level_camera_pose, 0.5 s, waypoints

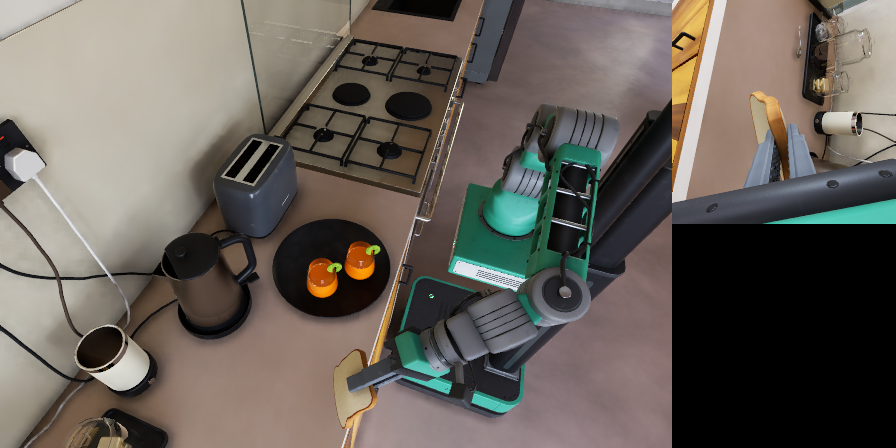R 36 675 203, -76 63 -15, -62 -78 -11, 11. Camera 913, 0 77 64, 100 0 0
R509669301424563485438422489011

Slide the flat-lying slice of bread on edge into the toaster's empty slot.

R494655342426565484437424486011
